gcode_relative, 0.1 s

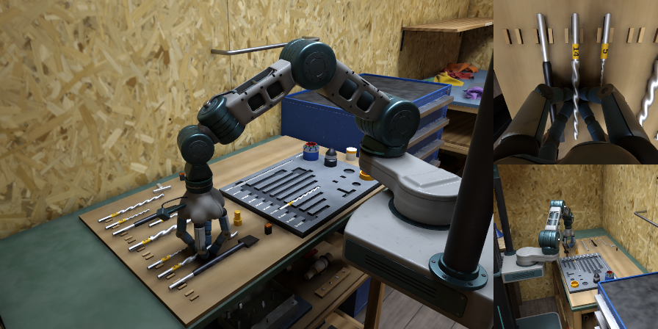R 414 355 31, 0 0 -100, 70 -72 0, 22, tips 0 -20 158, 20 0 158, 0 21 157, -19 0 158. Base. Camera -178 757 567, 67 -62 -42, -69 -73 -3

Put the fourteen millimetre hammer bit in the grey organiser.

G91 G1 X0.0 Y0.0 Z0.0 A0.0 B0.0 C0.0 S0.0
M100 (thumb) 0.0 7.3 -4.3
M100 (index) -10.5 0.0 -7.8
M100 (middle) 0.0 -10.2 -7.6
M100 (ring) 11.6 0.0 -7.8
